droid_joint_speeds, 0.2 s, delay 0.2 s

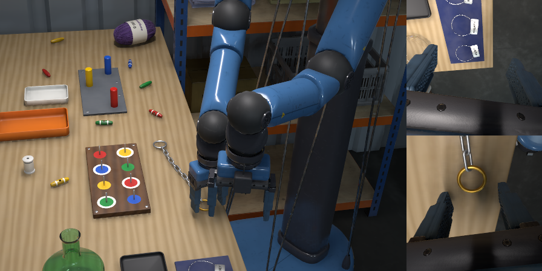R joints -38 23 49 0 -72 -35, 445 67 28, 0 -1 -100, -95 30 0, 62. L joints 9 31 76 0 -107 33, 605 300 250, 0 0 -100, -67 74 0, 94. Torso joints 845. Base. Camera 1361 928 1099, -59 -57 -57, -72 69 5

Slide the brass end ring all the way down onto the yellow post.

[0.00, 0.06, -0.19, 0.00, 0.13, 0.00, 0.34, 0.00, 0.00, -0.01, 0.00, 0.00, 0.00, 0.00, 0.000, 0.000, 0.000, 0.00]
